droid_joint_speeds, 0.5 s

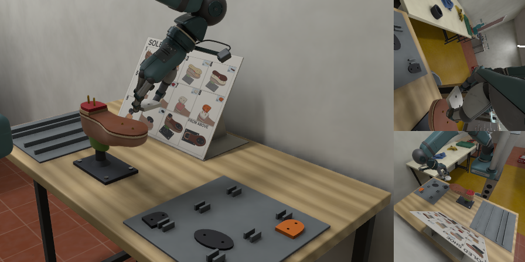R joints -69 49 66 109 141, 225 452 1002, -43 -7 -90, 16 -99 0, 28, tips 15 17 124, 15 76 125, 6 45 63. Torso joints 634. Base. Camera 957 -105 1306, -67 64 -37, 69 72 0

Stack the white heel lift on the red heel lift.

[0.00, 0.00, -0.01, 0.00, 0.00, 0.86, 0.000, 0.000, 0.000, 0.000, 0.000, 0.000, 0.000, 0.000, 0.000, 0.000, -0.275, 0.000, -0.008]
